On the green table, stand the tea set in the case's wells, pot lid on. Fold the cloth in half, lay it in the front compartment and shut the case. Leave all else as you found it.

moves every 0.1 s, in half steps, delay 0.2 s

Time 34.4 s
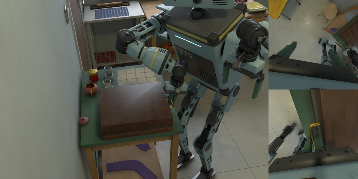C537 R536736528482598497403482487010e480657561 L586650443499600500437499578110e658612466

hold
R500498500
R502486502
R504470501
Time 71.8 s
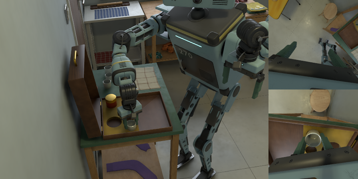C537 R482741494500600500411500453061e474662567 L586650443499600500437499578110e658612466

R498488500
R497460505
R492438520500498500500
R478436552500496500500
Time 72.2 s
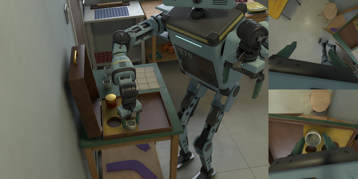C537 R482738495500600500412500453061e473660568 L586650443499600500437499578110e658612466

R466448581500496500500
R459466597500496500500
R456484601502494500500
R457494603502494500500
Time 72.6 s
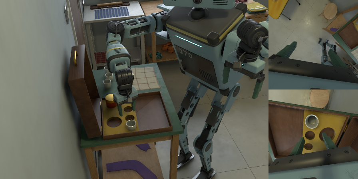C537 R476726510499600499413499451061e463651584 L586650444499600500437499578110e658612466

R457498605502494500500e468484601
R455500606
R455500604500496498500
R457500603500496498500
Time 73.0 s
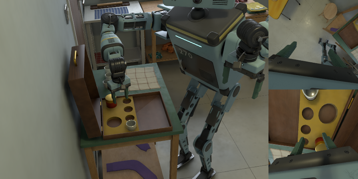C537 R466725536500600500415500447061e456649606 L586650443499600500437499578110e658612466

R455500604502496500505
R457500603502496500500e505498599
R457502603500494500500
R456502601500494500500
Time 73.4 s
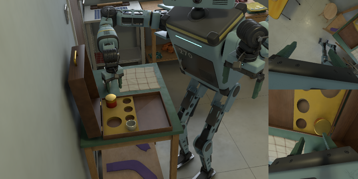C537 R456725558500600500417500444066e456649630 L586650443499600500437499578110e658612466

R457508605502496500500
R456510601500494500500
R460520592
R470534570502496500500
